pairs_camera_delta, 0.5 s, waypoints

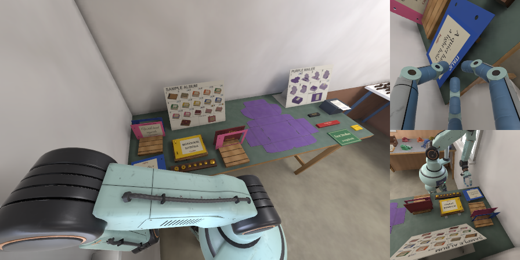R -235 274 650, -29 -25 92, 19 93 31, 24, tips 0 -19 146, 17 10 147, -18 10 147. Base. Head -43 50. Camera 731, 0 -65 -76

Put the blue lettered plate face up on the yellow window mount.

position x=-2 y=-15 z=-2 rotation rx=-10.2 ry=-2.7 rz=+17.5 grip=+61 thumb thumb_x=+0 thumb_y=-35 thumb_z=+0 index index_x=+31 index_y=+18 index_z=+0 middle middle_x=-31 middle_y=+18 middle_z=+0 | base forward=+0 left=+0 turn_left=+0.0 | head pan=+0.1 tilt=+0.0
